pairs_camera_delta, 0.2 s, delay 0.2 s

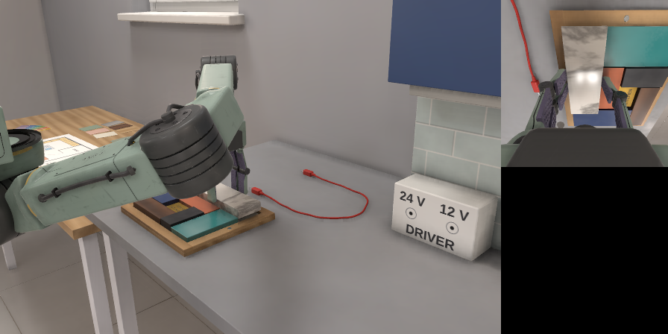R -53 47 1011, 3 94 35, -78 24 -58, 59. Base. Camera 442, -4 -94 -34

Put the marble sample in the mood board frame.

position x=+0 y=+7 z=+2 rotation rx=+0.1 ry=+0.0 rz=+0.0 grip=-11 | base forward=+0 left=+0 turn_left=+0.0
